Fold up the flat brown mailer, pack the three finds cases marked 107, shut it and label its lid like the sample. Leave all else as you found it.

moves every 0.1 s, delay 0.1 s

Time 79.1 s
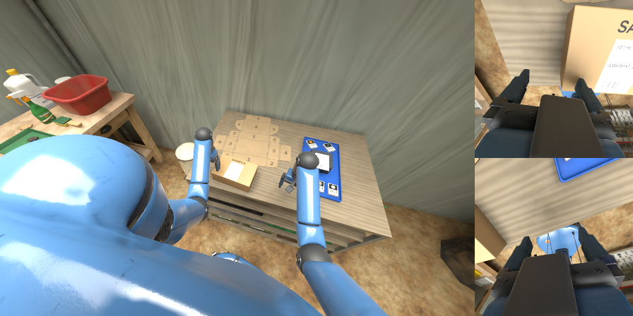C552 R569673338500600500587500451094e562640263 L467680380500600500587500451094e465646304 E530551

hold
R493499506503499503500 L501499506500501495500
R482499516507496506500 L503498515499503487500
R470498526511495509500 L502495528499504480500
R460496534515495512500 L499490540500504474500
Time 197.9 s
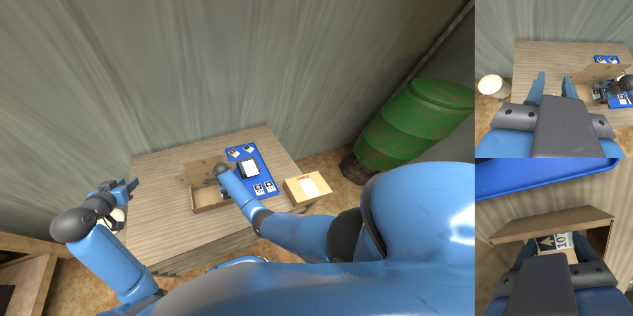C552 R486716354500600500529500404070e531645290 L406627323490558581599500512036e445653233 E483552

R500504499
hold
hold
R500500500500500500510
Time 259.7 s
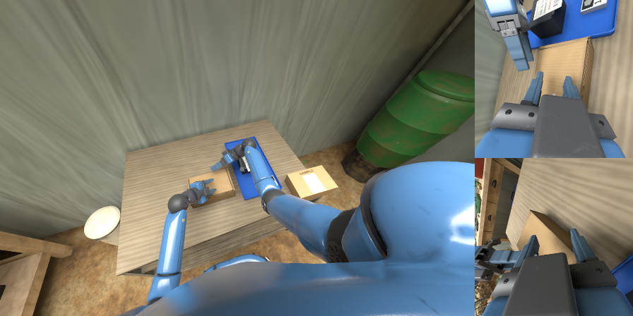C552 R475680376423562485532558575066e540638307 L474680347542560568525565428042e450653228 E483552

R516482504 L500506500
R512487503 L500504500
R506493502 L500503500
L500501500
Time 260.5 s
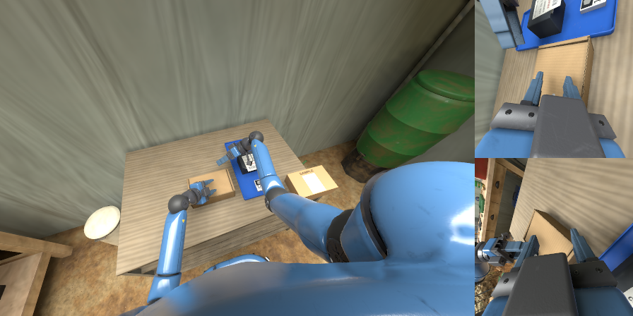C552 R482672378423561485532558575066e543638308 L474679347542560568525564428043e450653228 E483552

L500485500
hold
hold
hold
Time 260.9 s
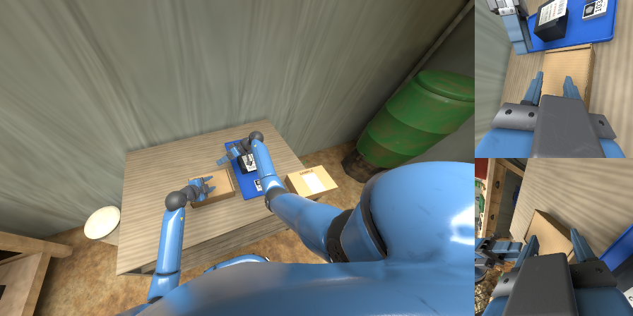C552 R482672378423561485532558575066e543638308 L473672347542560568525564428043e450653229 E483552

hold
R511506493509497501460
R522513487518494503460
R530517481526493504460
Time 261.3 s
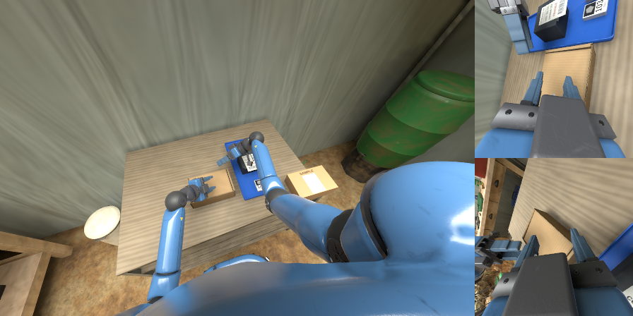C552 R482672378422562486531557576066e544640306 L474672347542560568525564428043e450653229 E483552

R534517477531492504463
R535514477533492503500
R533510480534492502500
R530508484535493500500
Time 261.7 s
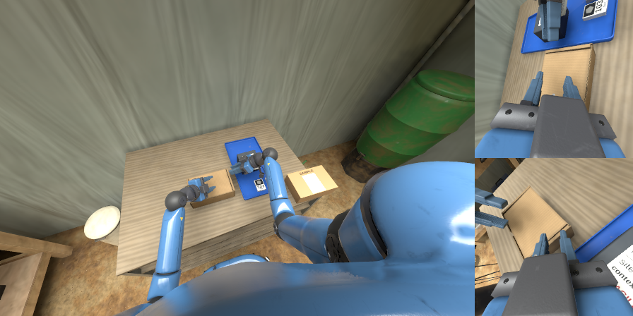C552 R498680368420559505518516597026e551649285 L473672347542560568525564428043e450653229 E483552

R527506488535494500500
R526504492534496499500
R525502497534499497500
R524501502534501495500
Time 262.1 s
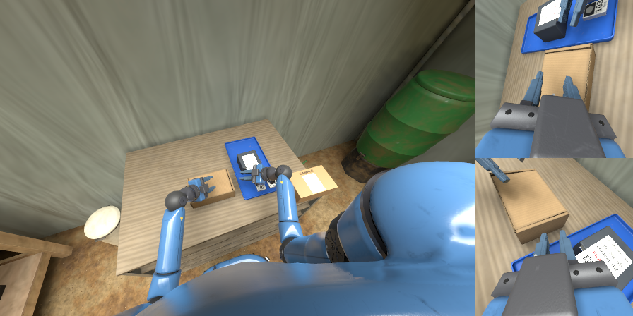C552 R511683362418550528509463593024e553653266 L473672347542560568525564428043e450653229 E483552

R525502505533503493500
R525502506532505491500
R525502507531507489500
R527503507530509486500
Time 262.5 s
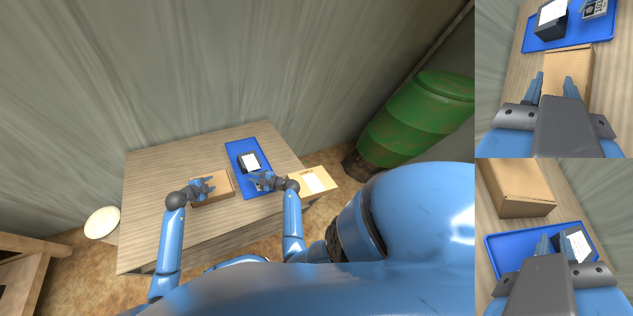C552 R522683364425537554506422562024e552653254 L473672347542560568525564428043e450653229 E483552

R528504505527510484500
R525504502522510484500
R519503501515508486500
R510502500508505492500
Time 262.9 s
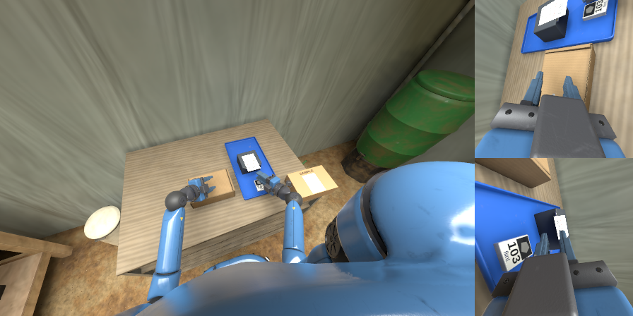C552 R534685366441526577492404526024e550653245 L473672347542560568525564428043e450653229 E483552

R503501500
hold
hold
R497499505
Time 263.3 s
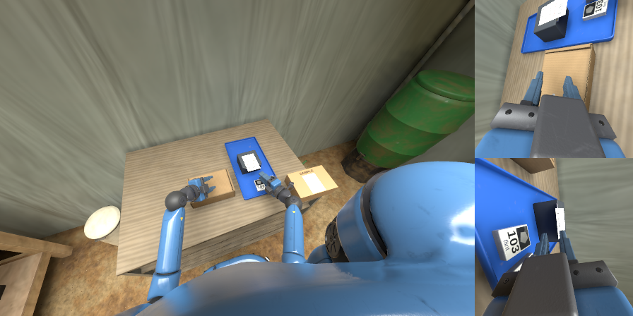C552 R537686366446524581486403520024e549652243 L473672347542560568525564428043e450653229 E483552

R493499510
R490500514
R489501517
R489501518
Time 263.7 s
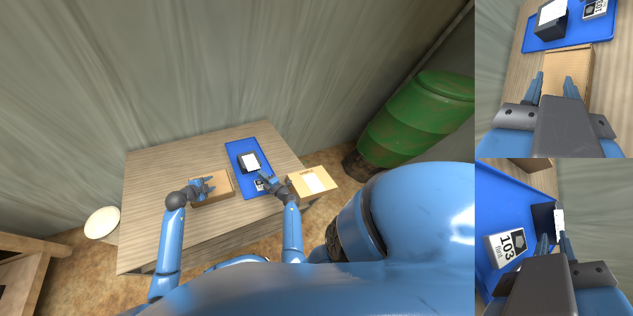C552 R534686370446524581487403520024e550653246 L473672347542560568525564428043e450653229 E483552

R489500517500499500500
R491500514
R493500511
R496500506
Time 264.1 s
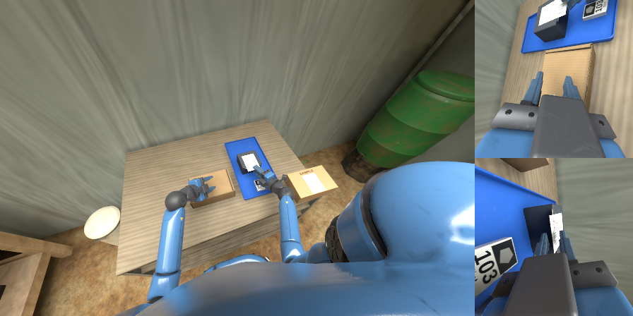C552 R530686378446524580487403520024e552653253 L473672347542560568525564428043e450653229 E483552

hold
hold
R500499499500500500476
hold
R500500500
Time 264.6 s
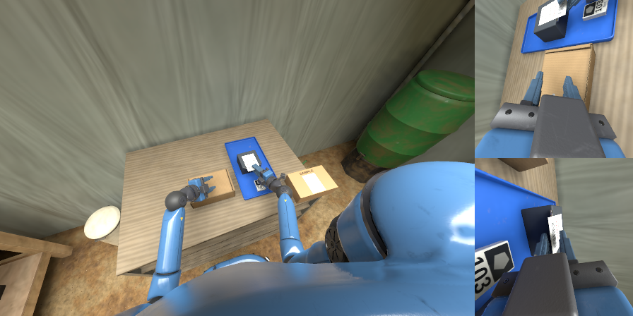C552 R528686379446524580486403520024e552653254 L473672347542560568525564428043e450653229 E483552

hold
hold
hold
hold
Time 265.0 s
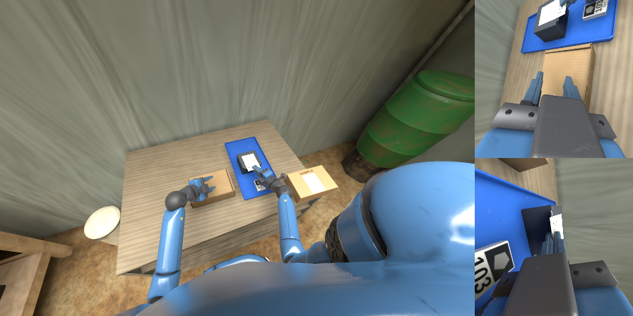C552 R528686379446524580487403520004e552653254 L473672347542560568525564428043e450653229 E483552

hold
hold
hold
hold
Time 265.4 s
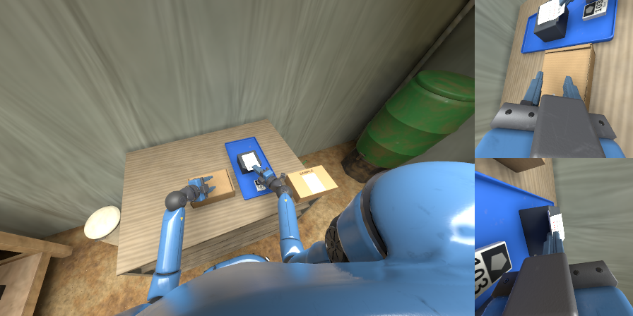C552 R528685380445523581487403519000e553653255 L474672347542560568525565428043e450653229 E483552

hold
R500504499498500499524
hold
hold
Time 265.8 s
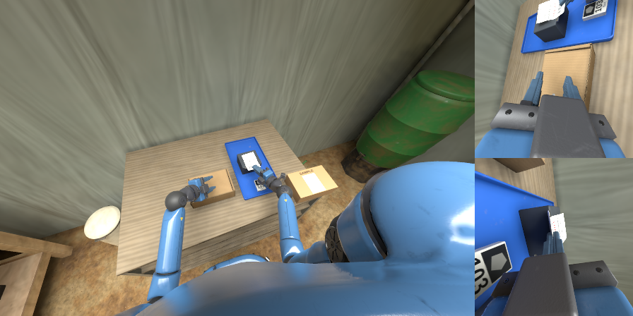C552 R528685380445523581488403519000e553653255 L474672347542560568525564428043e450653229 E483552

hold
hold
R500500500
R502500498
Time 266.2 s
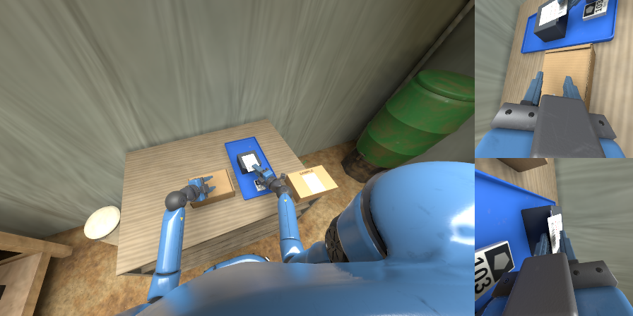C552 R528686379446524580487403520025e552653254 L473672347542560568525564428043e450653229 E483552

R505499493
R508499488
R510500485
R511499483
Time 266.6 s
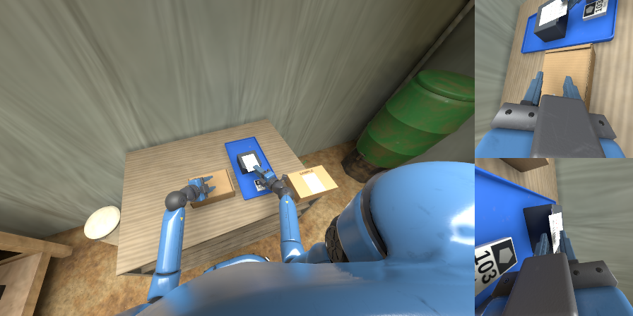C552 R530686376446524580487403520025e552653252 L473672347542560568525564428043e450653229 E483552

R511499482
R511499484
R509499487
R505499492
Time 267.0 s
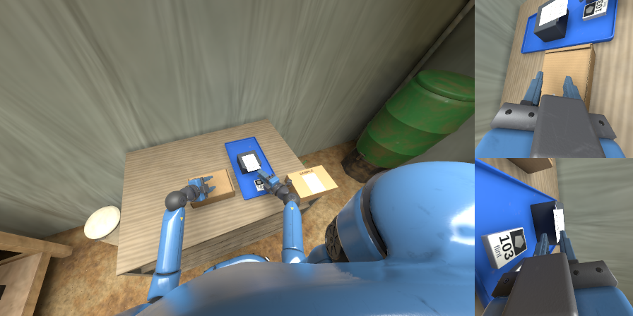C552 R536685369446524580487403520025e550653246 L473672347542560568525564428043e450653229 E483552

hold
hold
R500500500
hold
R499500502
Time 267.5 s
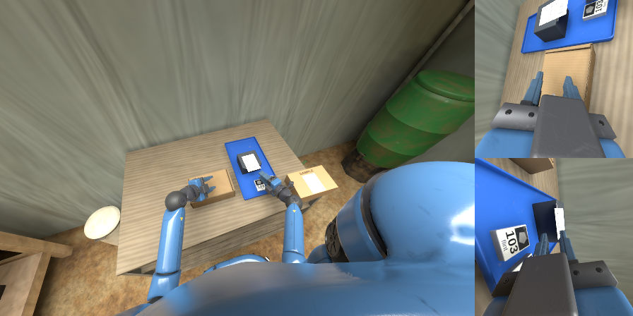C552 R537685367446524580487403520025e549652244 L473672347542560568525564428043e450653229 E483552

R496500506
R493501510
R490501513
R489500515
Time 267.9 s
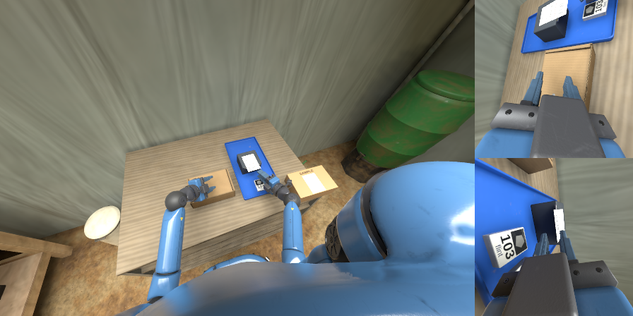C552 R535686370446524580487403520025e550653246 L473672347542560568525564428043e450653229 E483552

R489501515
R490501513
R492500511
R494499507
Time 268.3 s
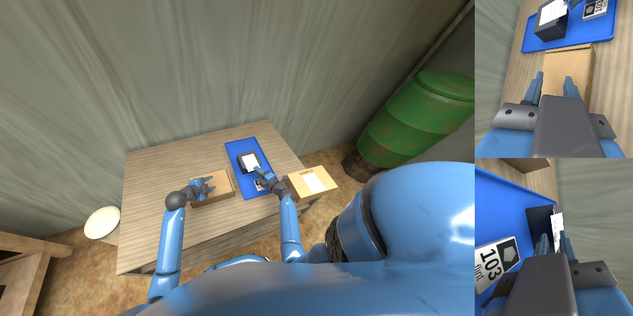C552 R530686376445524580487403520025e552653251 L473672347542560568525564428043e450653229 E483552

hold
R500500500
hold
hold
R500500500501500500476
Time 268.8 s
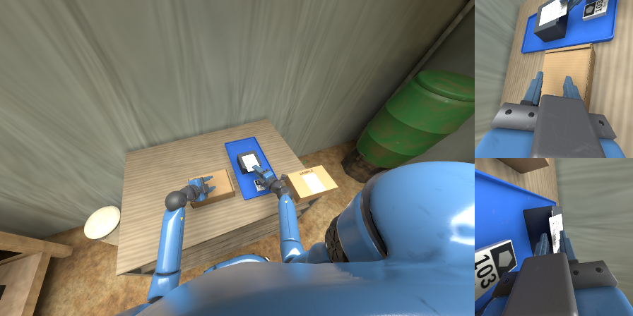C552 R529686378446524580487403520025e552653253 L473672347542560568525564428043e450653229 E483552

hold
hold
hold
hold
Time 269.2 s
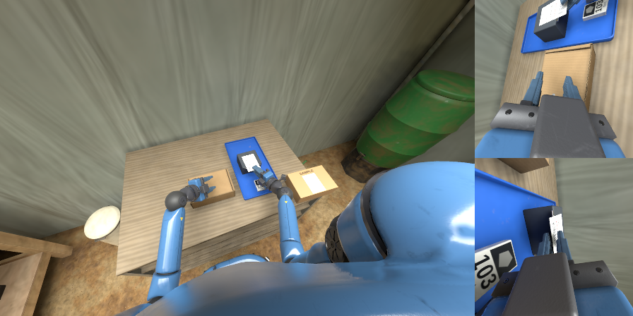C552 R529686378446524580487403520008e552653253 L473672347542560568525564428043e450653229 E483552

hold
R500503500499500499500
R500504499
hold
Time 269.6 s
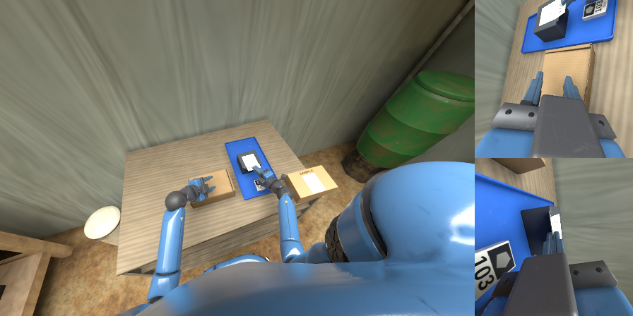C552 R529685378445522581488403519002e552653253 L473672347542560568525565428043e450653229 E483552

hold
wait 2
R500504499499500497523
hold
hold
